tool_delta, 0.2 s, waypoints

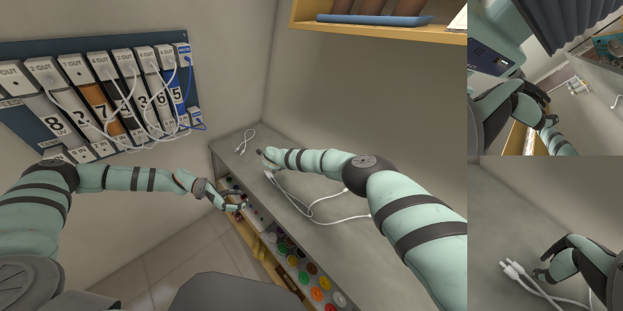R 208 574 496, -9 98 16, 88 0 48, 11, tips 13 23 104, 13 56 105, 5 37 63. L 25 427 259, 95 16 26, -29 21 94, 25, tips 13 -21 104, 18 -59 105, 3 -58 105. Base. Head 10 42. Camera 1498, 0 69 72, 100 0 0

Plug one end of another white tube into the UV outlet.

R498503534500500499489t500507498i501493498m499500500 L500500500500500500501t500500500i500501500m500500500 B500500500
